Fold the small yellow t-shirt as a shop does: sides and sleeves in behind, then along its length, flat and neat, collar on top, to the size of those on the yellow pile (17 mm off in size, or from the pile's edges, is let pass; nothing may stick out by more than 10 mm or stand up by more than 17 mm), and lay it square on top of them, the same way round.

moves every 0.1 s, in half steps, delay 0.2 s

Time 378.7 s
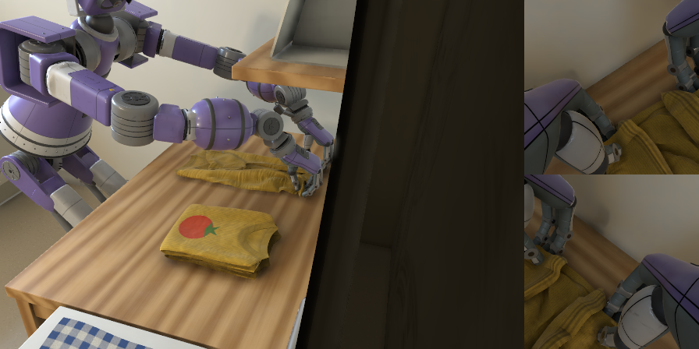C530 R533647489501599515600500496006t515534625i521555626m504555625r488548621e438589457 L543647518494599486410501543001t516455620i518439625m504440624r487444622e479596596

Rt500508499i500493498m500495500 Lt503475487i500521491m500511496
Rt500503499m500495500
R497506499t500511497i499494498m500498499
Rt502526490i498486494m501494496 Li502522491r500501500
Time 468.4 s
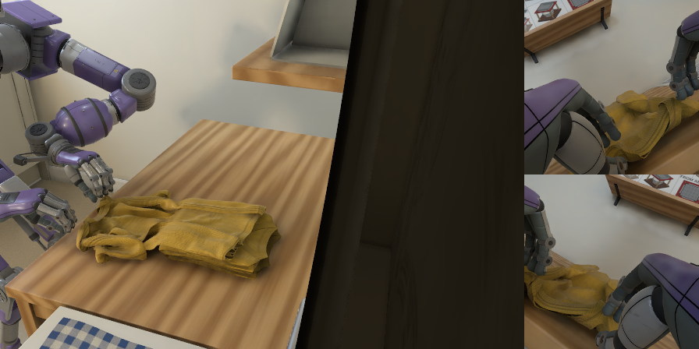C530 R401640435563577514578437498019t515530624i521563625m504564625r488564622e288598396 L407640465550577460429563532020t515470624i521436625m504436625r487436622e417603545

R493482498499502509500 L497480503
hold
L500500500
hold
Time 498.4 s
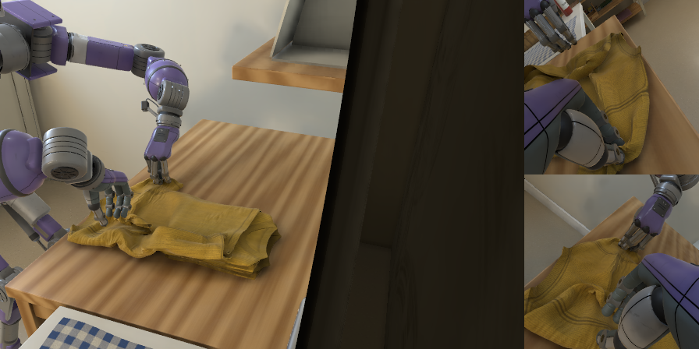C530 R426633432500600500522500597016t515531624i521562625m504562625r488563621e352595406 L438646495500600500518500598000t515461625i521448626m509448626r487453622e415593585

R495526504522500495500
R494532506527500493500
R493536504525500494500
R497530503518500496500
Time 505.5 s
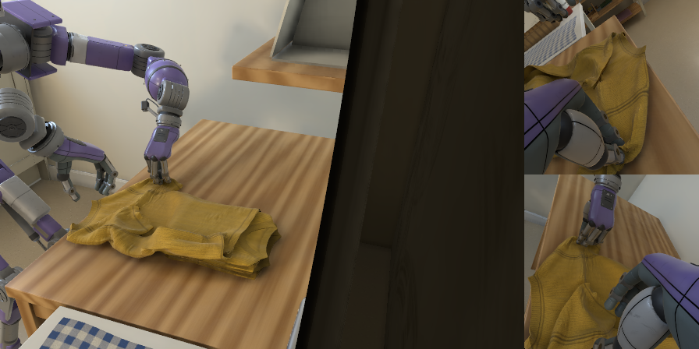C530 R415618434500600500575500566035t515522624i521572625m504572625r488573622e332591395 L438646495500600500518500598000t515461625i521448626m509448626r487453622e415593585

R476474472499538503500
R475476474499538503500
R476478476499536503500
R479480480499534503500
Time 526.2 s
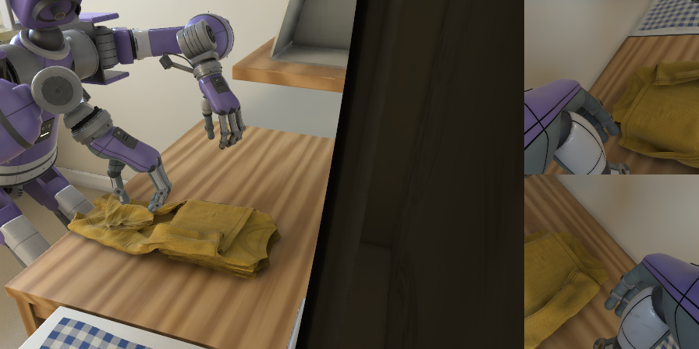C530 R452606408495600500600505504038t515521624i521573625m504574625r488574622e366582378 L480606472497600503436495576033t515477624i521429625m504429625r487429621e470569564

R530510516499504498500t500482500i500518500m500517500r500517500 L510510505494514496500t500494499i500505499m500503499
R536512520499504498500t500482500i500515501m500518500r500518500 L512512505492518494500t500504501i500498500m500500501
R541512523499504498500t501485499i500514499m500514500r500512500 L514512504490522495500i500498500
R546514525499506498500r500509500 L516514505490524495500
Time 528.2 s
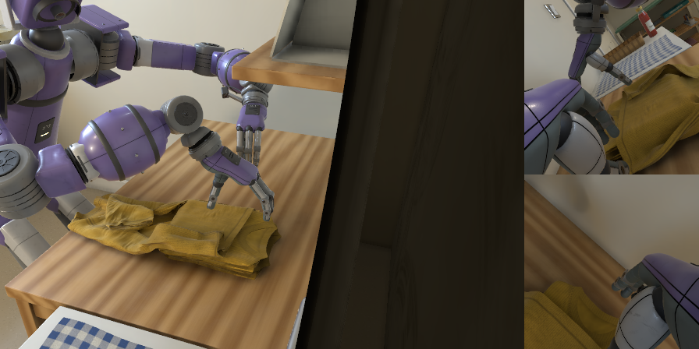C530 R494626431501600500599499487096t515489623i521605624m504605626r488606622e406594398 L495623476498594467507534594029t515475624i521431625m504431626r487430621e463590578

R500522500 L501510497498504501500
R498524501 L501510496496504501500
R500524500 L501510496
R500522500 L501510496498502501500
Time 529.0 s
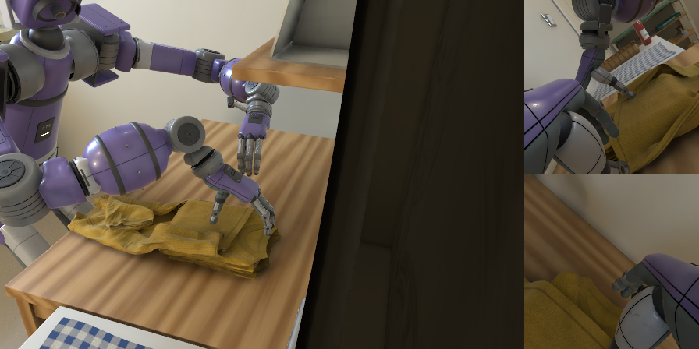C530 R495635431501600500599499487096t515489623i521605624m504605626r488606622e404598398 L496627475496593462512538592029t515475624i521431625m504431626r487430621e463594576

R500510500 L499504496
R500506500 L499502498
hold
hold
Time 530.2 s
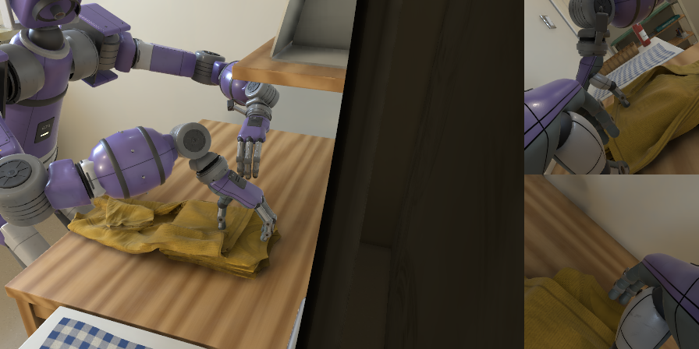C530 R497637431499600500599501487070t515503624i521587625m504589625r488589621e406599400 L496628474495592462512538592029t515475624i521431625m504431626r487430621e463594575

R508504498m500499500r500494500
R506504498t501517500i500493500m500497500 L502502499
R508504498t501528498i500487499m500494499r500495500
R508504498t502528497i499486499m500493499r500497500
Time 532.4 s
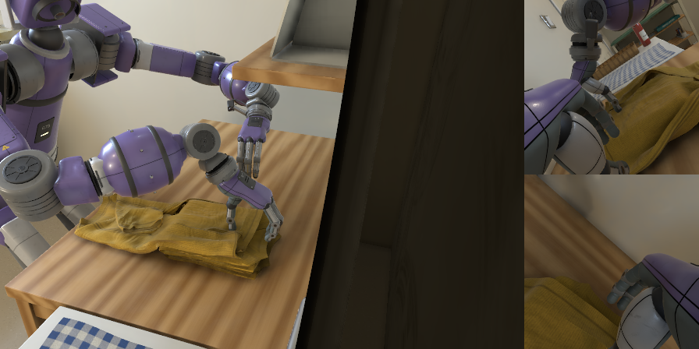C530 R501637431499600500599501487062t515506624i521582625m504583625r488583622e409598403 L496628474495592462512538592029t515475624i521431625m504431626r487430621e463594575

R504496499
R502490499t500507500e501490496
R500482500
R498474501t500501499
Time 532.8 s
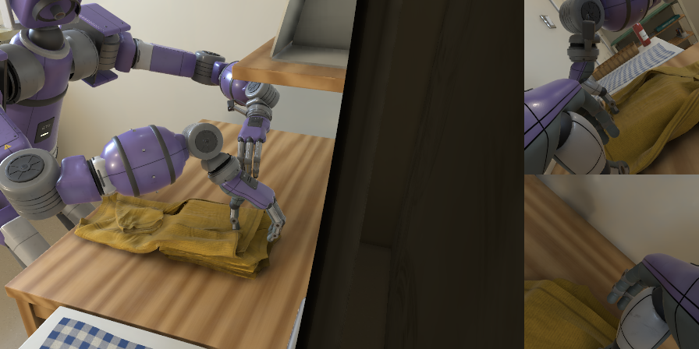C530 R502637431499600500599501487057t516511625i521582625m504583625r488583622e410597403 L496628474495592462512538592029t515475624i521431625m504431626r487430621e463594575

R498468501t500498500
R499466498t500497500
R497470499 L500500500
R493474498
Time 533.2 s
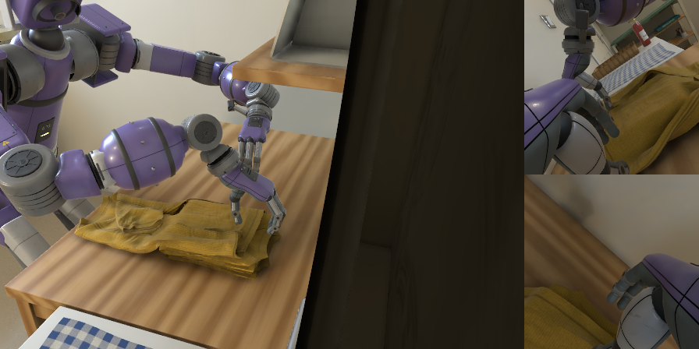C530 R502631431499600500599501487055t515513624i521582625m504583625r488583622e410594402 L496628474495592462512538592029t515475624i521431625m504431626r487430621e464594575

R486478496500498500500
R476478491499494498500
R469478487500492500500
R458478482500492500500
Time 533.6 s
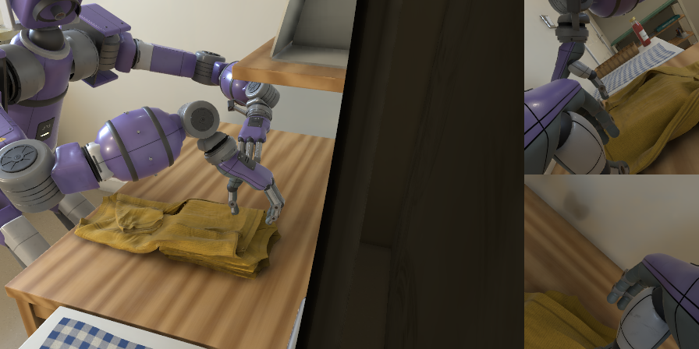C530 R500625430500600500599500488057t515511625i521582625m504583625r488583622e408592399 L496628474495592462512538591029t515475624i521431625m504431626r487430621e463594575

R452478480500490500500
R446480477501488502500
R444480476501486502500e448486462
R439480473502486499500
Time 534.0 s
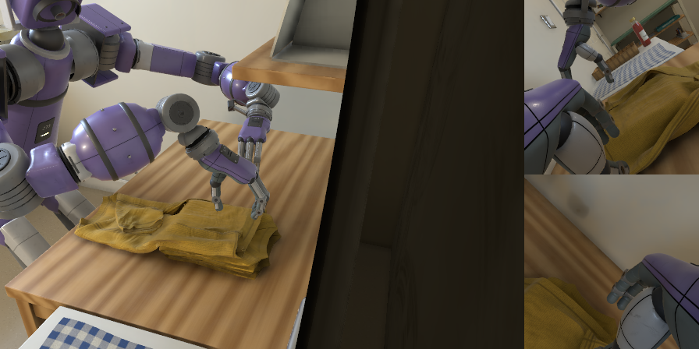C530 R490620426500600499600500495057t515511625i521582625m504583625r488583622e400591392 L496628474495592462512539591029t515475624i521431625m504431626r487430621e463594575

R436480472502486499500
R436482472501486502500
R438484471501486502500
R439484473501486502500
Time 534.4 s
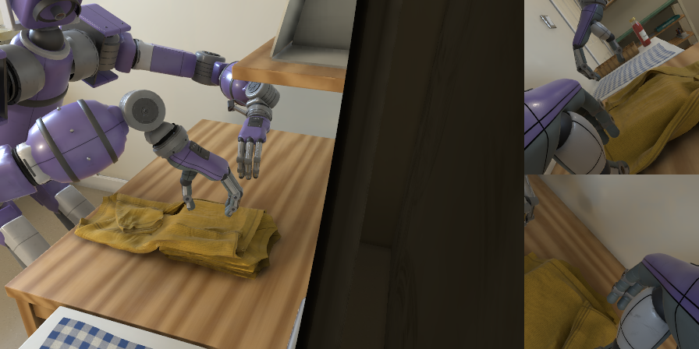C530 R477616420501600500600499506057t515511625i521582625m504583625r488583622e386589384 L496628474495592462512539591029t515475624i521431625m504431626r487430621e463595575

R440486475501486502500
R446486477500486500500
R451488478500488500500
R458492480501490502500
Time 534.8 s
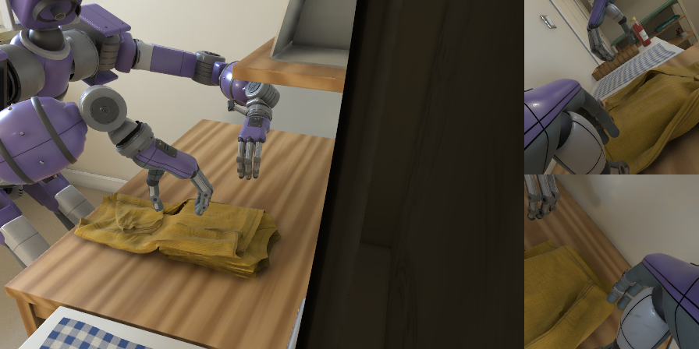C530 R463613414500600500599500516057t515511625i521582625m504583625r488583622e373587380 L496628474495592462512539591029t515475624i521431625m504431626r487430621e464595575

R465494484501492502500
R477496488
R487496494500498500500
R493498498500498500500
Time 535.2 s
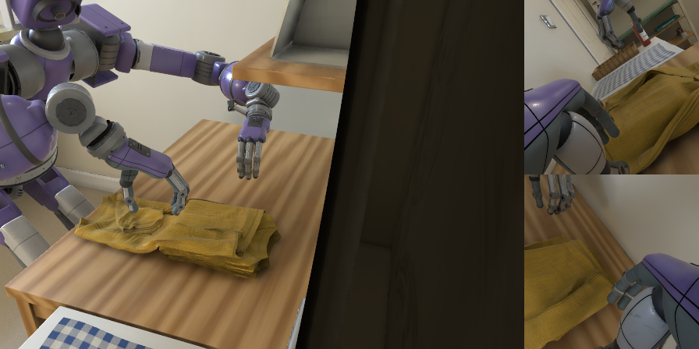C530 R455611410500600500597500523057t515511625i521582625m504583625r488583622e365585378 L496628474495592462512539591029t515475624i521431625m504431626r487430621e464595575

hold
hold
hold
L497504497496500501500
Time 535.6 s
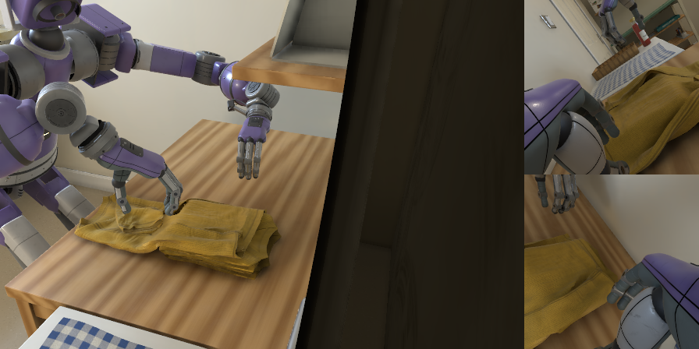C530 R454610410500600500597500524057t515511625i521582625m504583625r488583622e364585378 L496628474495592462512538592029t515475624i521431625m504431626r487430621e464594575

L492508494494498500500
L486516490490494501500
L483522487486492502500
L480526483484490501500
L480530483484490501500
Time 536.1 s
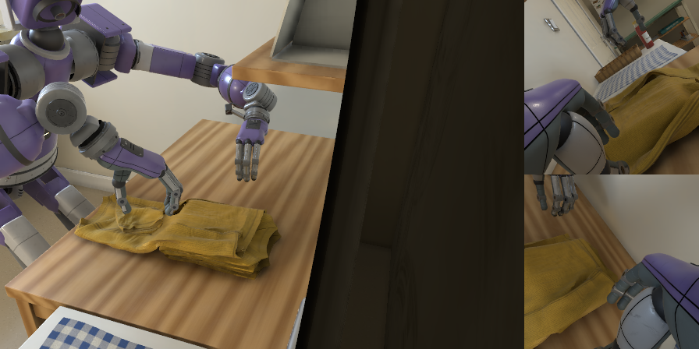C530 R454610410500600500597500524057t515511625i521582625m504583625r488583622e364585378 L494631472495590456509544589029t515475624i521431625m504431626r487430621e462598577

L480532483484490501500
L481530485485492500500
L486526490490494501500e488522502
L491524490492496501500e492516501
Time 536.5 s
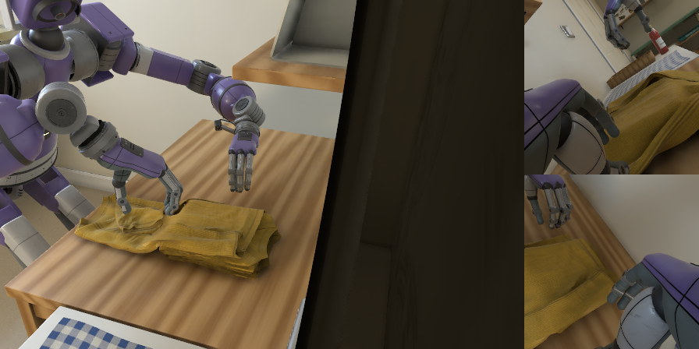C530 R454610410500600500597500524057t515511625i521582625m504583625r488583622e364585378 L490637468498584446503554584029t515475624i521431625m504431626r487430621e458605578

L496520495e493514498
L497520499
L500516500
L500514500
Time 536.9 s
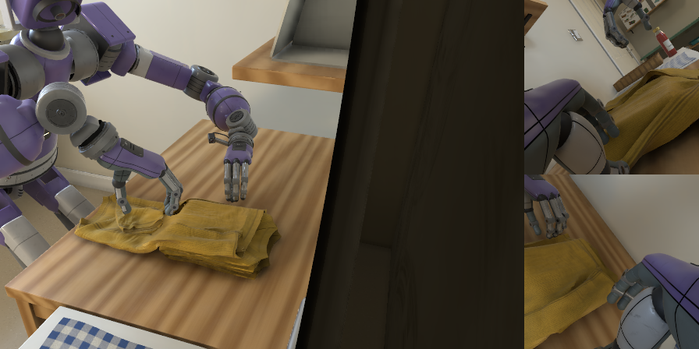C530 R454610410500600500597500524057t515511625i521582625m504583625r488583622e364585378 L488641466500581442501558581029t515475624i521431625m504431626r487430621e456609578

L500510500
L500506500
L500504500
hold
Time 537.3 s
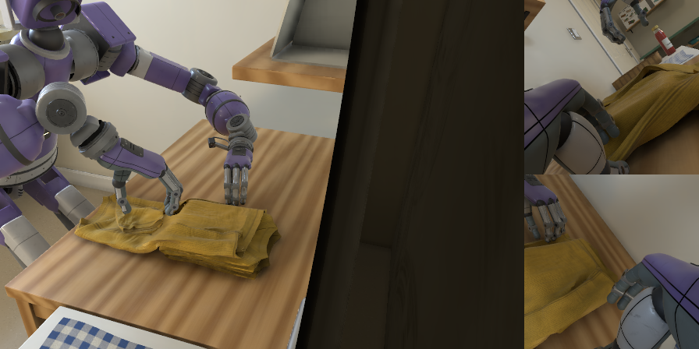C530 R454611410500600500597500524057t515511625i521582625m504583625r488583622e364585378 L488644466500581442501558581029t515475624i521431625m504431626r487430621e456610577

hold
hold
L499500498t500496500i500504500m500506499r500505500
L499502496
L499504496t500496500i500504500m500506499r500505500
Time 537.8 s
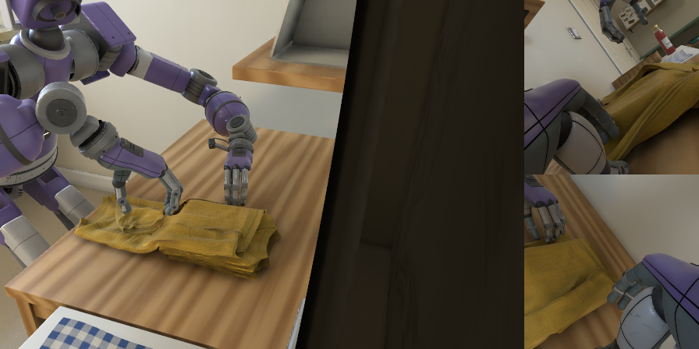C530 R454610410500600500597500524057t515511625i521582625m504583625r488583622e364585378 L488645466500581442501558581028t515475624i521432625m504432626r487431621e456610577

L499504496t500496500i500504500m500505500r500505500
L501504496i500504500m500504500r500505500
L501504496t500497500i500504500m500504500r500505500
L501504496t500496500i500504500m500505500r500505500
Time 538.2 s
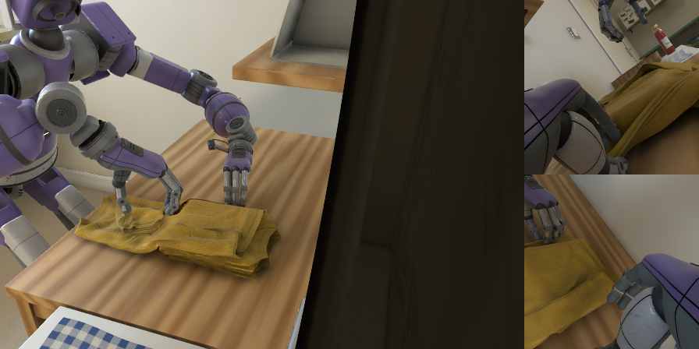C530 R454610410500600500597500524057t515511625i521582625m504583625r488583622e364585378 L488645465500581442501558581016t515470624i521437625m504439625r487438622e456611576

Li500504500r500505500
L499504496t499496500i500504500m500504500r500505500
L499504496t499496500i500504500m500505500r500505500
L501504497t500496500i500505500m500505500r500505500
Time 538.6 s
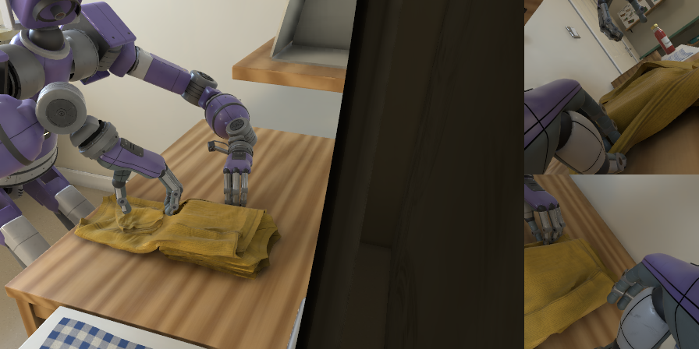C530 R454610410500600500597500524057t515511625i521582625m504583625r488583622e364585378 L488646464500581442501558581008t515466624i521442625m504444625r487444622e456611576

L501502497t500496500i500505500m500505500r500505500
Lt500496500i500505500m500505500r500505500
Lt500496500i500505500m500505500r500505500
Lt500495500i500506499r500503500
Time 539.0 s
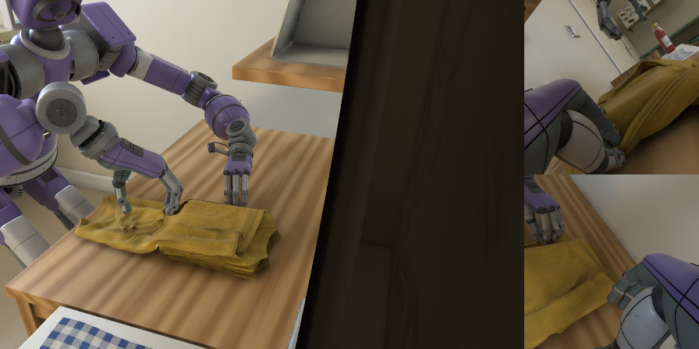C530 R454610410500600500597500524057t515511625i521582625m504583625r488583622e364585378 L488646464500581442501558581000t515462624i521447626m504449626r487450622e456612575

Lt500494500i500506498
L500502500t501484494i499511496m501506497
Lt503470486i498519492m501511494
Lt506460478i497525488m502514492
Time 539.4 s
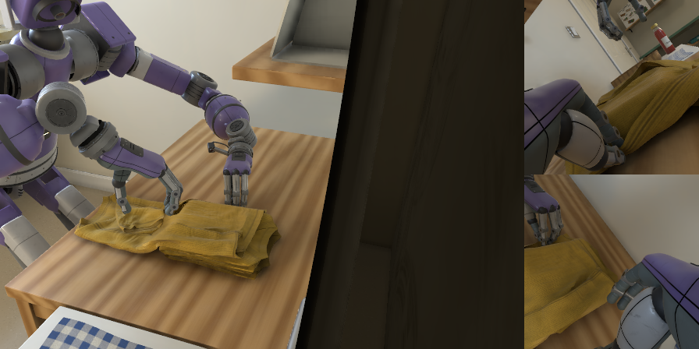C530 R454610410500600500597500524057t515511625i521582625m504583625r488583622e364585378 L488646464500581442501558581000t515461626i522448626m503450627r487453622e456612575

hold
Lt507461479
Li498524488
hold
L501496502
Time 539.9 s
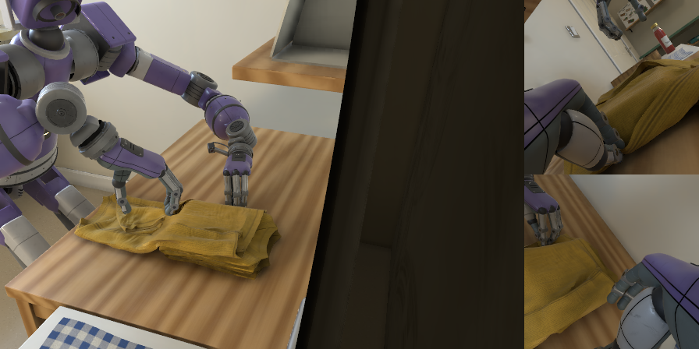C530 R454610410500600500597500524057t515511625i521582625m504583625r488583622e364585378 L488647464500581442501558581000t514459625i521450626m503452626r487453622e456612575

L501494504502500499500
L502488506502502499500
L502484508504504501500
L504480507
L504480505504502501500
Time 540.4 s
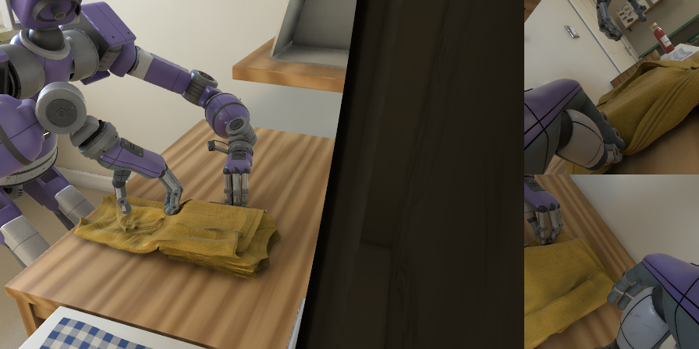C530 R454610410500600500597500524057t515511625i521582625m504583625r488583622e364585378 L488645465499582443501557582000t513459625i521450625m503451626r487453622e457609576

L500478500508504499500
L499476498510506499500
L501474496512506498500
L501476496515506500500e522462489
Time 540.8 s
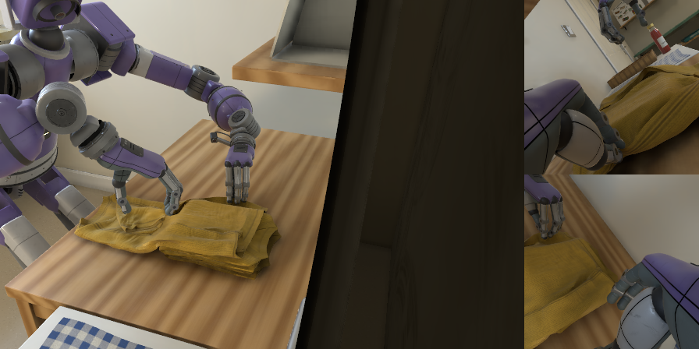C530 R454610410500600500597500524057t515511625i521582625m504583625r488583622e364585378 L488640466498585447504553585000t513459625i521450625m503451626r487453622e459605576

L501478496513504500500
L501484497510502499500
hold
hold
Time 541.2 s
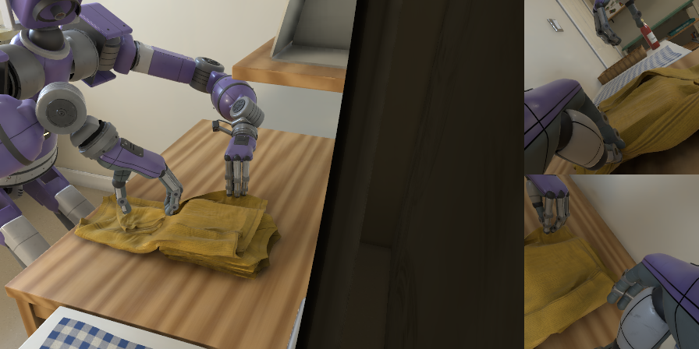C530 R454611410500600500597500524057t515511625i521582625m504583625r488583622e364585378 L488636465496589455507545589000t513458624i521450625m503451626r487453622e463598574

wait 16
Lt507463479
hold
hold
hold
hold
hold
hold
hold
hold
hold
L499494498504504499500
L501488496506506500500
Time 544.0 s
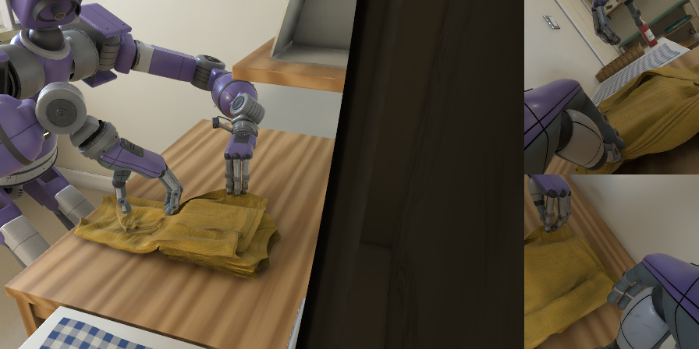C530 R454610410500600500597500524057t515511625i521582625m504583625r488583622e364585378 L488635465497590457507543590000t513458624i521450625m503451627r487453622e463598574

L502482493510506499500
L499478490516508499500
L498474488520510498500
L498476486520512496500
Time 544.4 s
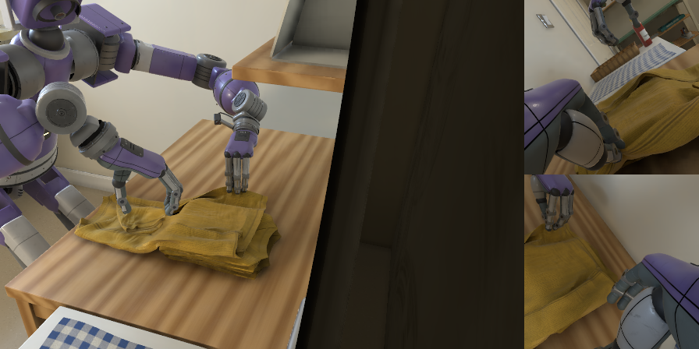C530 R454611410500600500597500524057t515511625i521582625m504583625r488583622e364585378 L489632464496593462511538592000t513458624i521450625m503451627r487453622e466594570

L498480486520512496500
L496482482520512496500
L495482478520512496500
L494484475522512495500
